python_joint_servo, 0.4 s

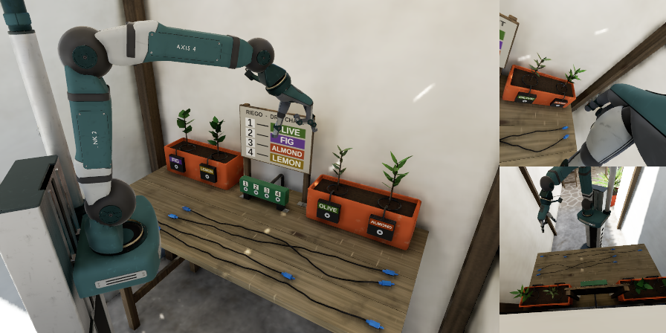R joints -1 -3 103 43 1, 550 21 507, 0 1 -100, 100 0 0, 72, tips 15 -12 123, 16 105 124, 6 44 74. Torso joints 739. Base. Camera 163 -754 847, 28 84 -46, 95 -32 -1
arm.servo_j([-0.012, -0.048, 1.802, 0.742, 0.009])
arm.gripper.move(0.072)
arm.move_thumb(0.015, -0.012, 0.123)
arm.move_index(0.016, 0.105, 0.124)
arm.move_middle(0.006, 0.044, 0.074)
torso.move(0.739)
base.move(0.000, 0.000, 0.000)

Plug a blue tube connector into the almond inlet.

arm.servo_j([-0.014, -0.050, 1.804, 0.742, 0.011])
arm.move_index(0.016, 0.106, 0.124)
base.move(0.057, 0.006, 0.221)
